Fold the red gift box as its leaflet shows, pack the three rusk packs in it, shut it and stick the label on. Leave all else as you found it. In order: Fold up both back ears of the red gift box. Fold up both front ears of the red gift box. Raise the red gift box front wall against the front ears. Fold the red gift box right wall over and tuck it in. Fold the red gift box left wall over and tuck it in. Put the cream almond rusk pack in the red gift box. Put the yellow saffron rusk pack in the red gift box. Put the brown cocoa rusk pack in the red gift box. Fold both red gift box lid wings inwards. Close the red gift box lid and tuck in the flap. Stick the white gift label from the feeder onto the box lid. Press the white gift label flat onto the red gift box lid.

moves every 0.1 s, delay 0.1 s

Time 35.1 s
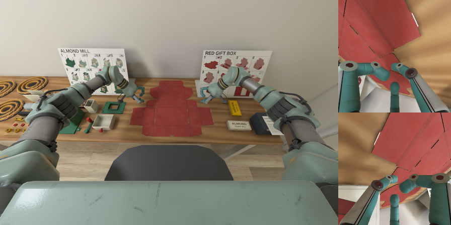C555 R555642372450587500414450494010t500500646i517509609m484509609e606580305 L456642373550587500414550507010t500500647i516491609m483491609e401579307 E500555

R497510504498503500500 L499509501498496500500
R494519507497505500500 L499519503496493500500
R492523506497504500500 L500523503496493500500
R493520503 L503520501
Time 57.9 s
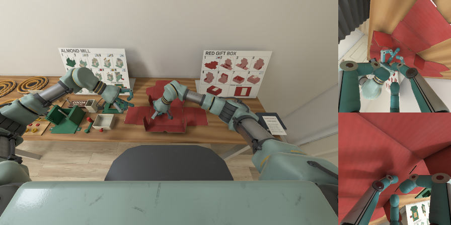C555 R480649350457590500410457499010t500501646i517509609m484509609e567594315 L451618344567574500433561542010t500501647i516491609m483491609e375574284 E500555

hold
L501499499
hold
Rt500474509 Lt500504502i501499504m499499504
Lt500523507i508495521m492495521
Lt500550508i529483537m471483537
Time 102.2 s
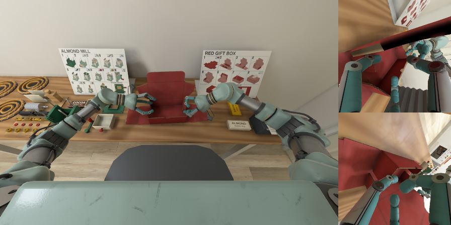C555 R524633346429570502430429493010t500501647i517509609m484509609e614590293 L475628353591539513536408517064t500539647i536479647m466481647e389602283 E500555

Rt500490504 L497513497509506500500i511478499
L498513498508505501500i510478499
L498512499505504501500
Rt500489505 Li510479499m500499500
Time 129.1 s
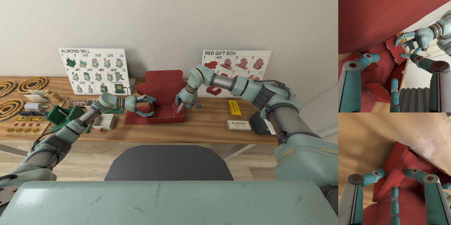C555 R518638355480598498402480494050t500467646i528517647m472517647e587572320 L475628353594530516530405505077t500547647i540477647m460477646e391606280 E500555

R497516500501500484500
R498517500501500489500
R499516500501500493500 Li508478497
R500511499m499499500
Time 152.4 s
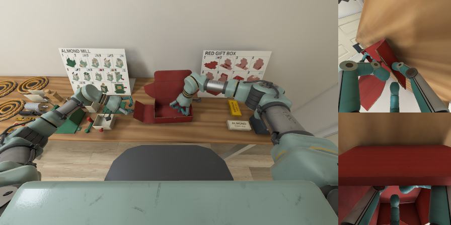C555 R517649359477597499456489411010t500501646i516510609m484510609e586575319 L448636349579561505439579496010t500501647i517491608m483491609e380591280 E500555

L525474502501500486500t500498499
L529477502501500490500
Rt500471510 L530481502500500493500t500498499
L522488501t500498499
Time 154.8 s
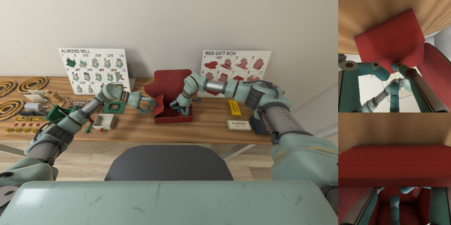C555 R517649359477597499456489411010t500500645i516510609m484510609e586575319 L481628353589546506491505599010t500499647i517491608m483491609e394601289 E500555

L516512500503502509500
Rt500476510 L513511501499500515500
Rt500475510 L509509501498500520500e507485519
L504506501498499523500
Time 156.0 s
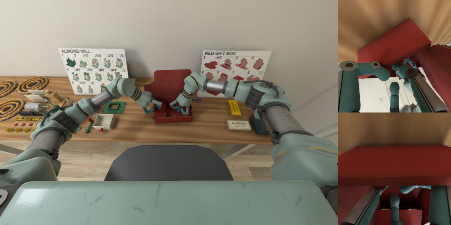C555 R517649359477597499456488411010t500501647i516510609m484510609e585574319 L485634353567574505493500600010t500501647i517491608m483491609e398593299 E500555

R504472495502490499500t500472509 L503502500499501508500
R508454496504485500500t500474508 L503502499499501511500
R513444494504482501500t500501499 L503502499499500511500
R527450492506476502500t500517495
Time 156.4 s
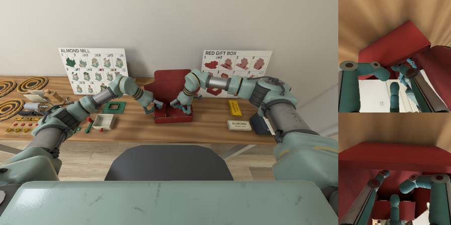C555 R518639356477597498467491406027t500474656i516510609m484510609e590566318 L486635352560580503494501600010t500500646i516490608m483491609e400589302 E500555

R539464491507472503500t500520493 L501500498
R543484493506473503500t500515494
R536499495505478502500t500510495 L500500498500500502500
R522513498503487501500 L499501499500500508500
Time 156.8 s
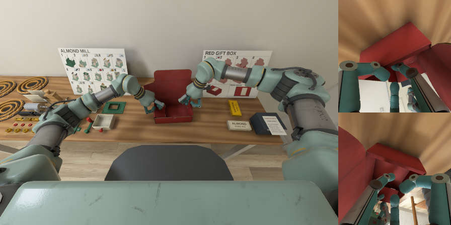C555 R530628354475597499498498400012t500496649i516510609m484510609e602559313 L486635352556583503494500600010t500501647i517491608m483491609e401589303 E500555

R509521498 L498501499499500516500
R501518499500498500500 L498502499499500521500t500500501
L498503499499500523500
L498505499499500524500
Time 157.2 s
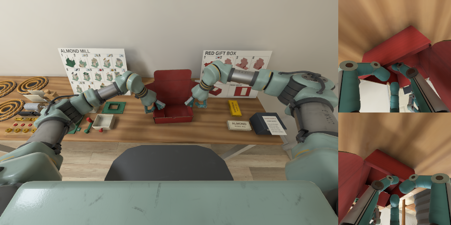C555 R534631355474596499507501400012t500503644i516510609m484510609e604561312 L485636352543590502494500600010t500501647i517491608m483491609e404584308 E500555

Rt500497503 L498506500498500524500
Rt500496504 L499506500498500524500
Rt500495504 L499507500499500524500t500500499
Rt500493505 L499507499499500524500
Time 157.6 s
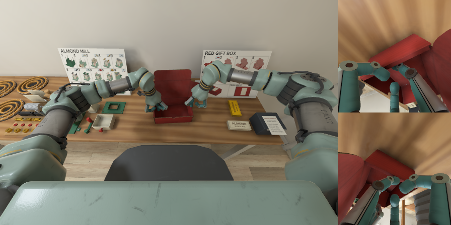C555 R534632355474597499507501400013t500505643i516510609m484510609e603561313 L484639352512599500494501600010t500500647i517491608m483491609e417574318 E500555

Rt500492505 L499506499499500522500
Rt500491506 L499504499499500515500
Rt500490506 L498502499500500508500t500501501
Rt500489507
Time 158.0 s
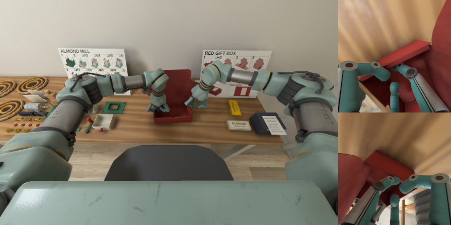C555 R534632355474596499507501400013t500505644i516510609m484510609e603561313 L483641352489599499494500600010t500499646i517491608m483491609e428569322 E500555

Rt500488507
Rt500487507 Lt500502502
Rt500487508
Rt500486508 L497504499t500503502
R499507497t500485508 L497507499
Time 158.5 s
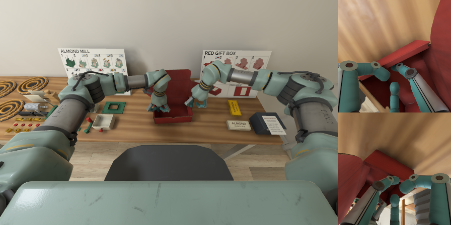C555 R534631355474596499507500400012t500504644i516510609m484510609e603561313 L483640352488599500494499600010t500499646i517491608m483491609e428569323 E500555

R497501498499501498500t500484508
R494494499499501497500t500484508
R485494501500500496500t500484508 L496506499t500503502
R477499503501500495500 Lt500503502
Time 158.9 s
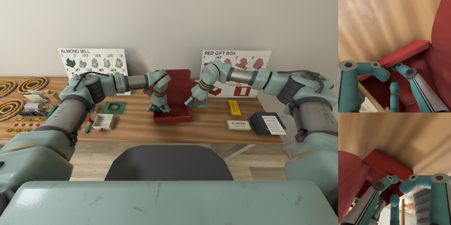C555 R533631355475597498507499400010t500500647i516510609m484510609e602561314 L483641353487599500494500600010t500499647i517491607m483491609e428570323 E500555

R479513502t500490504 Li499500502
R487524500t500502499 Lt500504502
R500525499t500509496 Li498500502
R507519499t500510495 L497505498i498500503
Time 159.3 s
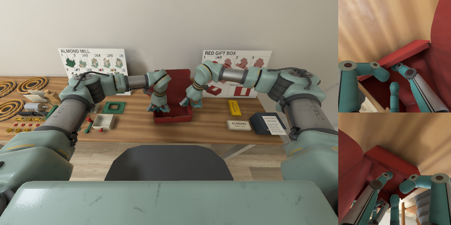C555 R528635355479598498507500400017t500489652i516510609m484510609e596563316 L483641352487599499494500600011t500499646i517490607m483491609e429569322 E500555

R510510500t500508495 L496500498500500501500t500505502
R508503500t500504498 L494496498500500503500
R508502500t500504498 L492495499i498500503
L491495499500499502500
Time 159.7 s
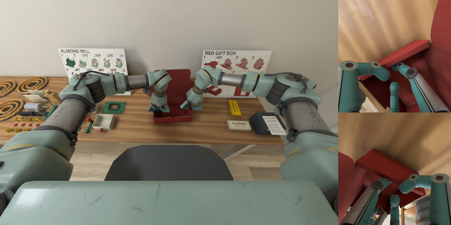C555 R529638355479598499508500400011t500498647i516510609m484510609e597564315 L483640352486599499494500600010t500501647i516491609m483491609e429569323 E500555

R509502499t500503498 L491497498
L490498498t500501500i500499501
R509501499 L489498498t500499500
R510501499 L487498499i501499500
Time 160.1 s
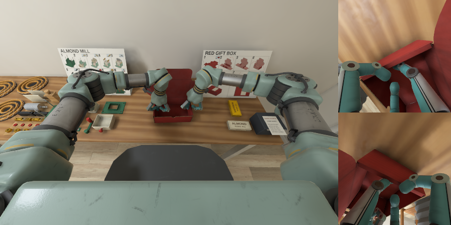C555 R530638355479598499509501400010t500500646i516510609m484510609e598564315 L483639352485599499494500600010t500503648i515491609m483491609e429567322 E500555

R511501499 L487498499
Rt500501500 L487499498t500498499i502500500
Li501500499
R511502500
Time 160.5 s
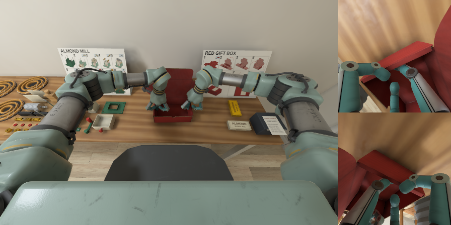C555 R530638355479598499509501400010t500501646i516510609m484510609e598564315 L482637352486599500495499600010t500501647i516490609m483491609e428566322 E500555

L488502498t500499500
hold
Rt500500499
hold
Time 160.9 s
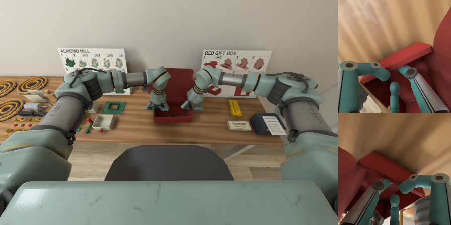C555 R530638355479598499509501400010t500501646i516510609m484510609e598564315 L482637352486599500495499600010t500500647i516490608m483491609e427566322 E500555

Rt500499500
Rt500500501 L489504498
R509501501t500500501 L493507498499499507500
R507501500 L498511498498499512500
R506502500 L501512498498499516500
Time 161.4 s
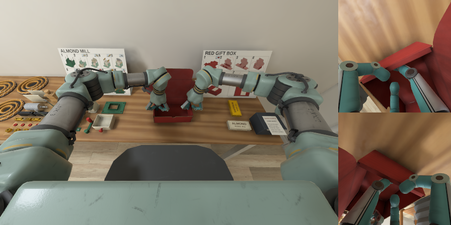C555 R530638355479598499509501400010t500500647i516510609m484510609e598564315 L482639352481598499494500600010t500500647i516490608m483491609e431566323 E500555

R505501500 L502511499498499516500
R505501500t500499500 L501507499499499512500t500501500
hold
R505501500 L495501498
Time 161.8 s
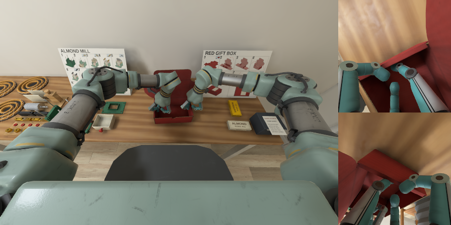C555 R530638355479598499508500400010t500501646i516510609m484510609e597564315 L483641352466594498493500600011t500498645i517490608m483491609e442565325 E500555

R506502500 L492500498t500502501
R507502500t500498501 L489500498t500502502
R509502500 L488501498t500503502
R510503500 L486501498
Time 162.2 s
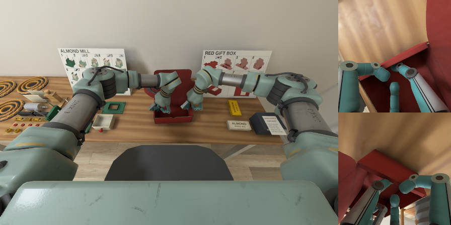C555 R530639355479598499508501400010t500501646i516510609m484510609e598564315 L483641352467594498494500600010t500498646i516490608m483491609e441565325 E500555

R511503500t500497501 L485502497
R512503500 L484502498
R513504500 L483502497t500504502
R513504501 Lt500504503i501500501
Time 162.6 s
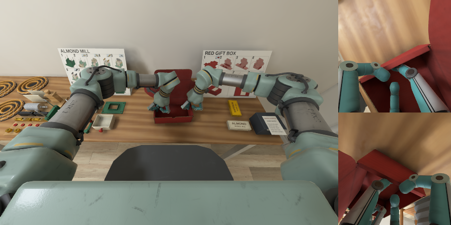C555 R530639355479598499509501400009t500500646i516510609m484510609e598564315 L482640352467595499494500600010t500499646i516490608m483491609e439564325 E500555

Rt500498501 L483504497499499502500
L484505498
hold
Lt500505503
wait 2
R512503501 L487506497499498503500
R510503501498504501500t500498502 L490507497499498504500t500506503
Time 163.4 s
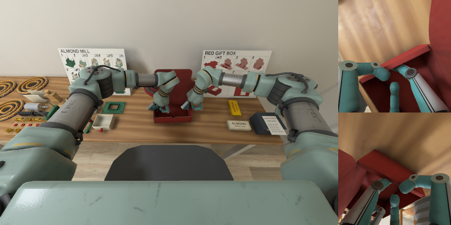C555 R530639355479598499510501401009t500500646i516510609m484510609e598564315 L482640352468595499495500600011t500499646i517491608m483491609e439564325 E500555

R508502501 L492508498499499505500t500506504
R507502501 L495508498499499505500
R507502501499504502500 L495509499499499506500
Rt500499500 L496510498499499506500
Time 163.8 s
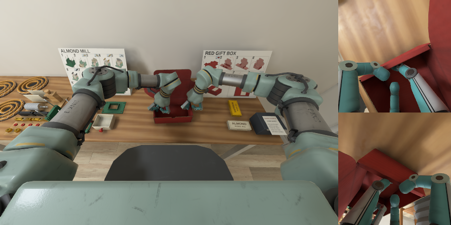C555 R530638355478598498509500400010t500499648i516510609m484510609e598564315 L482641352464593498494500600010t500500647i517491608m483491609e443565325 E500555

R507503500499503502500 L495510498499500506500i499500500
R506503500499502502500 L495512498499500505500
R506503500499502502500t500499500 L495513499499500505500
R506504501499502502500 L495514499500500505500i497499502
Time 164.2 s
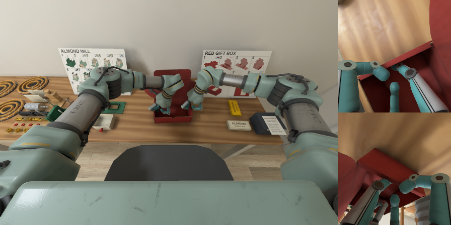C555 R530639356476597499509501400010t500500647i516510609m484510609e599565315 L482643353458591497494500600011t500500647i519491606m483491609e448565325 E500555

L495513499t500506502i496499502
L495512498500500502500
hold
Li495498503
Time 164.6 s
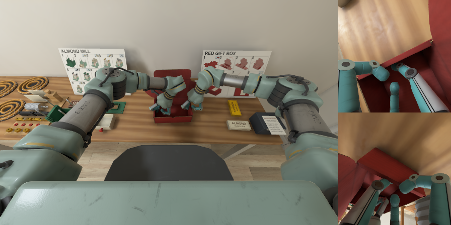C555 R530639356474597499509501400010t500500646i516510609m484510609e599566315 L482643353454589497494500600012t500500647i520491605m483491609e451565326 E500555

hold
R506503500 Li494498504
Li492499503
R505503500 L495509498500500499500i491498504
R500500500499502498500 L497503499500500498500i492497505
R495493499499502496500 L500496499500500495500i492497505
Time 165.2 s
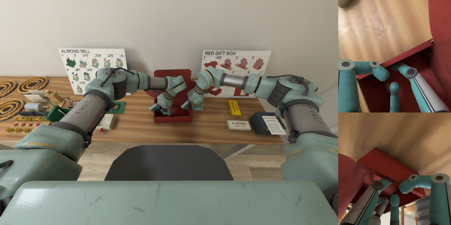C555 R530639356475597499508501400010t500500646i516510609m484510609e599566315 L482643353454589497494501600012t500501647i520491606m483491609e451565326 E500555

R493478498499502495500t500498501 L502486499501500492500i491497505
R495461497 L503476498502500487500t500503502i492497504
R505451494t500500501 L503463497502500478500t500499500i495499503e452492499
R519452491500501500500t500501500 L500453496502498471500t500496498i503502498
